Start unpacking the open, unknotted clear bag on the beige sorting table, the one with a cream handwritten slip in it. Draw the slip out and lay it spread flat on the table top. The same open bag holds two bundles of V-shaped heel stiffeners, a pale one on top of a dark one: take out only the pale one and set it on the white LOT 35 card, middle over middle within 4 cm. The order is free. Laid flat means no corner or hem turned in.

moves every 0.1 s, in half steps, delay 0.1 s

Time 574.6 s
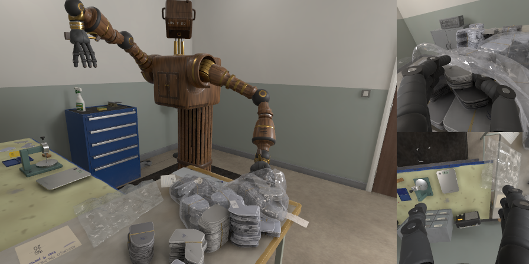C516 R363499527501600502576501434126t500425645i523574647m500574647r477574647e389464607 L561616469468511406409523534043t500517643i523471647m500457648r477454652e584539578

Lt500480492m500524497r500518499
Lm500526497r500518499
hold
hold
hold
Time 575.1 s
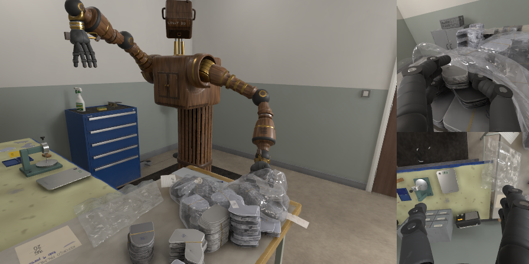C516 R363499527501600502576501434126t500425645i523574647m500574647r477574647e389464607 L561616469468511406409523533042t500515644i523471647m500456648r477460652e584539578

hold
hold
hold
hold
hold
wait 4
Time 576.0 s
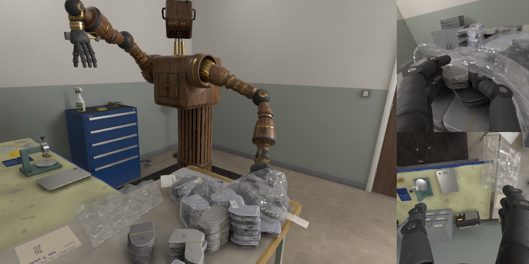C516 R363499527501600502576501434126t500425645i523574647m500574647r477574647e389464607 L561616469468511406409523533042t500515644i523471647m500456648r477460652e584539578

hold
hold
hold
hold
hold
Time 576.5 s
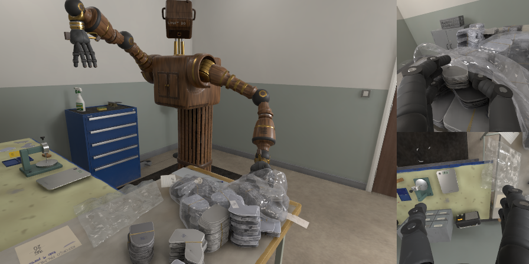C516 R363499527501600502576501434126t500425645i523574647m500574647r477574647e389464607 L561616469468511406409523533042t500515644i523471647m500456648r477460652e584539578

hold
hold
hold
hold
hold
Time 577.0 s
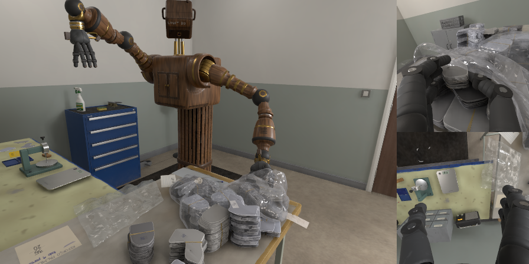C516 R363499527501600502576501434126t500425645i523574647m500574647r477574647e389464607 L561616469468511406409523533042t500515644i523471647m500456648r477460652e584539578

hold
hold
hold
hold
hold
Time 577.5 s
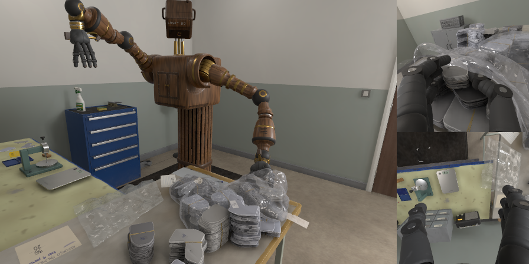C516 R363499527501600502576501434126t500425645i523574647m500574647r477574647e389464607 L561616469468511406409523533042t500515644i523471647m500456648r477460652e584539578

hold
hold
hold
hold
hold
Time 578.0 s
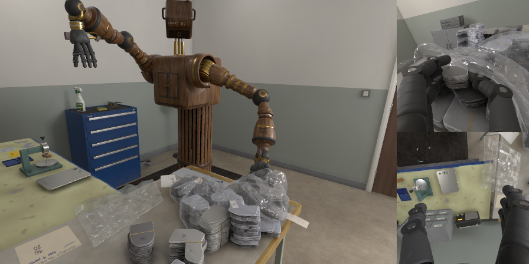C516 R363499527501600502576501434126t500425645i523574647m500574647r477574647e389464607 L561616469468511406409523533042t500515644i523471647m500456648r477460652e584539578

hold
hold
hold
hold
hold
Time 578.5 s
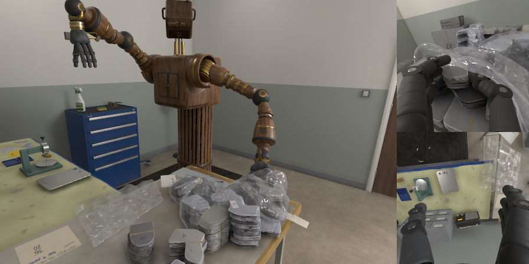C516 R363499527501600502576501434126t500425645i523574647m500574647r477574647e389464607 L561616469468511406409523533042t500515644i523471647m500456648r477460652e584539578

hold
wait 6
L499490510499500503500
L501486516498500504500
L502486521495500503500
L503488527495500503500
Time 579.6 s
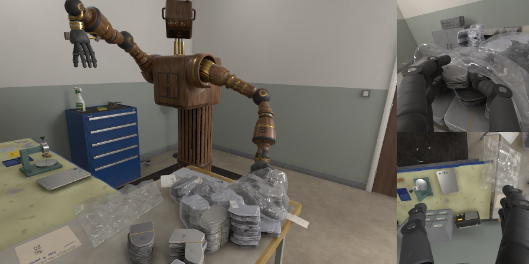C516 R363499526501600502576501434126t500425645i523574647m500574647r477574647e389464607 L562615471469509406408523533039t500514643i523471647m500457648r477461652e584538578

L503492534495500503500
L504494535495500503500m500518497
L506494534495500503500m499513498r500517498
L506494534495500503500t500486493m499510498
L506496534497498502500m498509499
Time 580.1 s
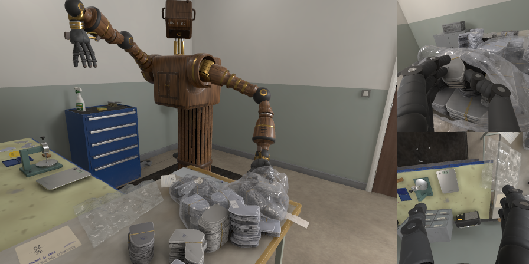C516 R363499526501600502576501435126t500425645i523574647m500574647r477574647e389464607 L564614477469505405408522531028t500510642i523471647m500465648r477461652e586537581

L506496534496498501500m498507499
L506494534494500502500t500487494m498506499
L505494533495500503500
L502494521
hold
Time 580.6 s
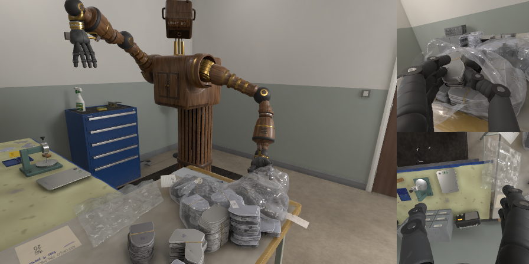C516 R363499526501600502576501434126t500425645i523574647m500574647r477574647e389464607 L566614486470501405407522529028t500510642i523471647m500464648r477460652e587537585

L498496504
hold
hold
hold
hold
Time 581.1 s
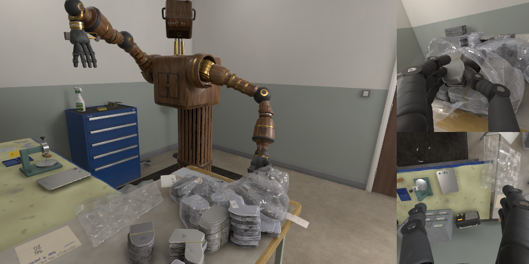C516 R363499526501600502576501434126t500425645i523574647m500574647r477574647e389464607 L566614486470501405407522529028t500510642i523471647m500464648r477460652e587537585

hold
hold
hold
hold
hold
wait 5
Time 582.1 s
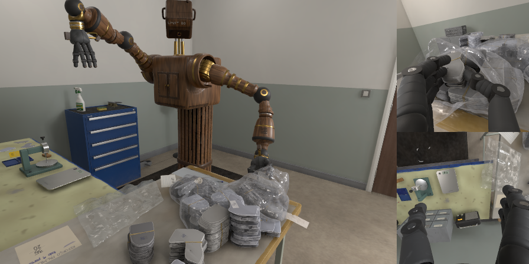C516 R363499526501600502576501434126t500425645i523574647m500574647r477574647e389464607 L566614486470501405407522529028t500510642i523471647m500464648r477460652e587537585

hold
hold
hold
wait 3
L501490519495500496500
L502486532490498492500
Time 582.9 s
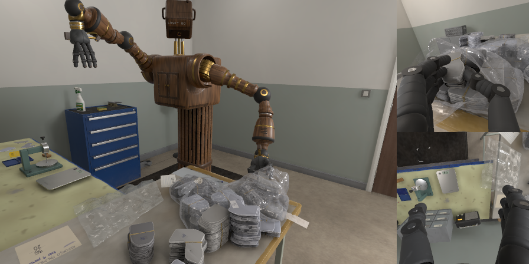C516 R363499526501600502576501434126t500425645i523574647m500574647r477574647e389464607 L566614486470500405407522529028t500510642i523471647m500464648r477460652e587537585

L502486539489498491500
L502486542489498491500
L501488545486500490500m500508499
L498486547483500492500m500510498
L486482548482500495500m500511498
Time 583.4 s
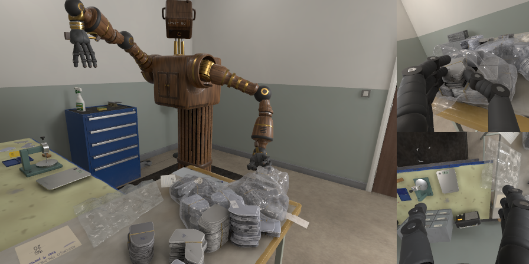C516 R363499526501600502576501434126t500425645i523574647m500574647r477574647e389464607 L567612496471494404409532525026t500509642i523471647m500466648r477460652e589536589

L471476546483500497500m500511498
L450478541487502499500
L430482532492502498500
L418488526
L411490521499504498500
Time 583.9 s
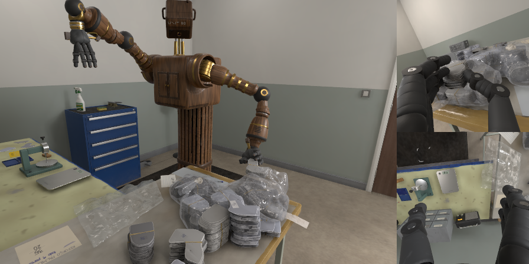C516 R363499526501600502576501434126t500425645i523574647m500574647r477574647e389464607 L554607507471484406410538521023t500509642i523471647m500469647r477461652e589538597

L409492522502504499500
L409494522
R506510523 L410494527502502499500
L410492531503504498500
L411492533
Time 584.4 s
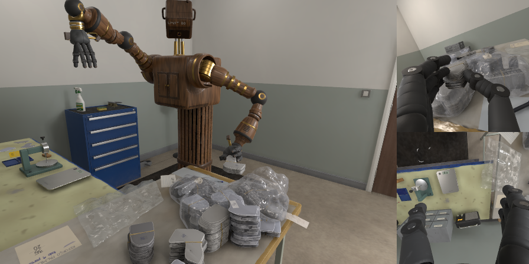C516 R363499526501600503576501434126t500425645i523574647m500574647r477574647e389465607 L529605512470486406411538523022t500509642i523471647m500469647r477461652e586546606

L412494534501502497500
L415494538501502497500
L414494541
L414494541502504496500
L414496541504504495500
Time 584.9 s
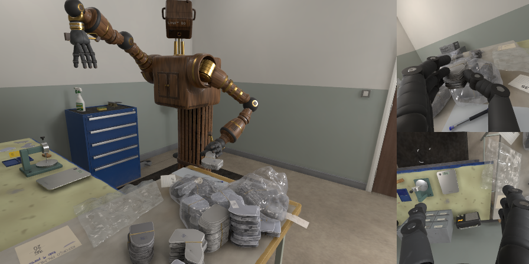C516 R363499527501600503575501434126t500425645i523574647m500574647r477574647e389465607 L505603521469488406411539524022t500509642i523471647m500469647r477461652e575560625

L413500539505504497500
L413506539507506496500
L413512536510508493500
L413518532512508492500
L417532527513510491500
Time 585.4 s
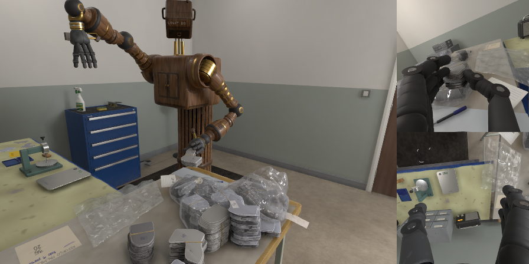C516 R363499527501600503576501434126t500425645i523574647m500574647r477574647e389465607 L482604530465496406414542531022t500509642i523471647m500470647r477461652e553572646

L423542522514510493500
L435550514516508494500
L446554509516504494500
L457554504513502494500
L468550502509500496500
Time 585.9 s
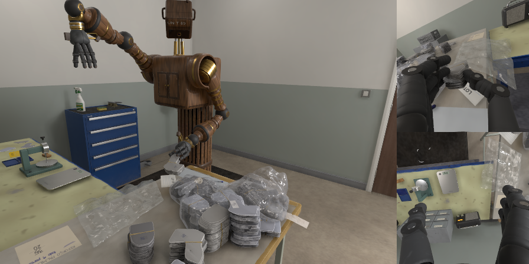C516 R363499526501600503576501434126t500425645i523574647m500574647r477574647e389465607 L463615532461511409419542540022t500509642i523471647m500470647r477461652e534579651

L483532504
hold
hold
hold
L499502506
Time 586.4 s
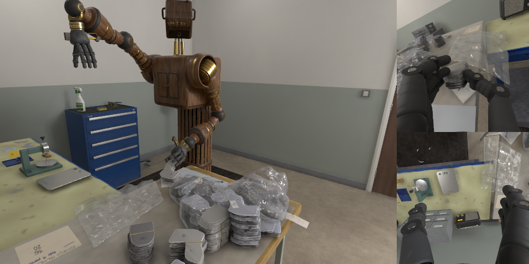C516 R363499526501600503576501434126t500425645i523574647m500574647r477574647e389465607 L460621532461515409419541542022t500509642i523471647m500470647r477461652e532580650

hold
L496504498
L493508486
L492512484
L496516493
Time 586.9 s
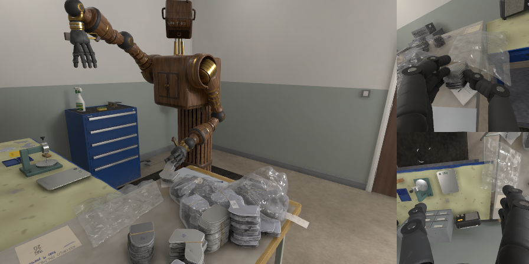C516 R363499527501600503576501434126t500425645i523574647m500574647r477574647e389465607 L460621530461515409419541542022t500509642i523471647m500470647r477461652e531581648

L498518504
L501522512
L503524515
L503524515
L502524513
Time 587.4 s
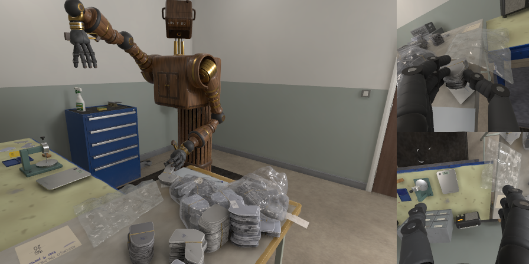C516 R363499527501600503576501434126t500425645i523574647m500574647r477574647e389465607 L459626529461515409419542542021t500509642i523471647m500470647r477461652e531583646

L502524511
L501520509
L501518509
L500514507
L499508506
